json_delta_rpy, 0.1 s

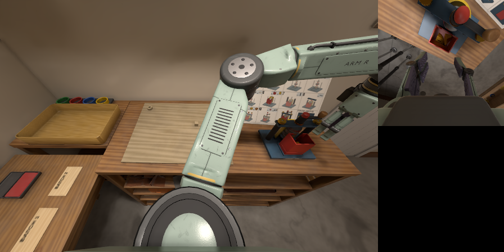R 514 -479 1002, -1 0 -100, 46 -89 0, 60. Base. Head 0 49. Camera 234 0 1334, 66 0 -75, 0 -100 0

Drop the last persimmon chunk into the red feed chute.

{"arm": {"position": {"x": -11.4, "y": 0.0, "z": 13.2}, "rotation": {"roll": 0.2, "pitch": 0.0, "yaw": 0.0}, "grip": 0.69}}
